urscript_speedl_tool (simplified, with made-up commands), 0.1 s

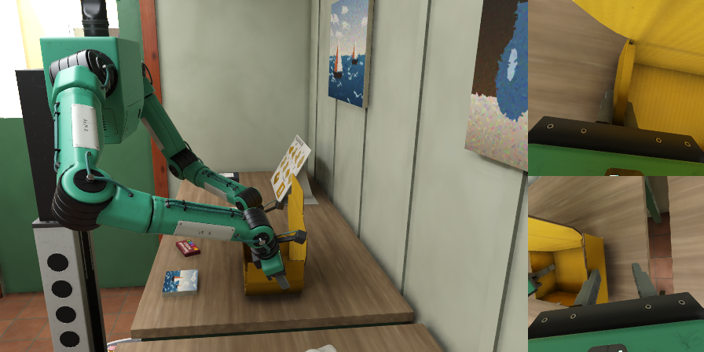R 45 547 975, 32 84 44, 16 41 -90, 50. L 23 646 1316, 37 93 3, 8 0 -100, 9. Base. Camera 668, 0 27 96, 100 1 0

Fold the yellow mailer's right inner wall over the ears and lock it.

right: speedl(in_tool([-0.010, -0.194, 0.095, 0.00, 0.00, 0.00]), a=5)
right: rq_move(139)
left: speedl(in_tool([0.000, 0.000, 0.000, 0.00, 0.00, 0.00]), a=5)
left: rq_move(255)
set_base([0.000, 0.000, 0.00])
